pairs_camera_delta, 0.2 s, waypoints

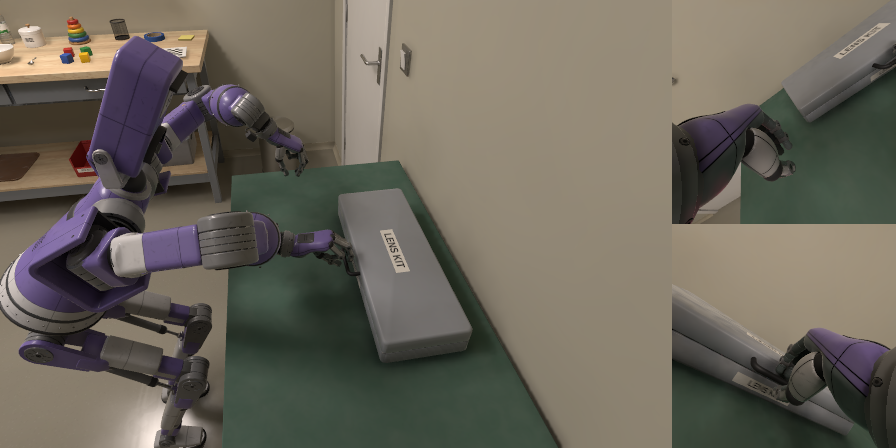R 16 89 1058, 65 58 48, 76 -50 -42, 19, tips 15 30 125, 24 63 126, 7 65 126, -10 40 66. L -132 -158 1241, 0 77 64, -99 11 -14, 17, tips 15 -31 124, 24 -63 125, 6 -63 125, -10 -40 66. Base. Camera 1613, 0 -77 -64

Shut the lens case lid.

R: position x=-4 y=-4 z=-3 rotation rx=+0.1 ry=-0.2 rz=+0.4 grip=-1 thumb thumb_x=+1 thumb_y=+0 thumb_z=-1 index index_x=+0 index_y=+0 index_z=+0 middle middle_x=+0 middle_y=-1 middle_z=+0 ring ring_x=+0 ring_y=+0 ring_z=+0 | L: position x=+0 y=-1 z=-1 rotation rx=+0.0 ry=+0.1 rz=-0.1 grip=+1 thumb thumb_x=+0 thumb_y=+0 thumb_z=-1 index index_x=+0 index_y=+0 index_z=+0 middle middle_x=+0 middle_y=+0 middle_z=+0 ring ring_x=+0 ring_y=-1 ring_z=+0 | base forward=+0 left=+0 turn_left=+0.0
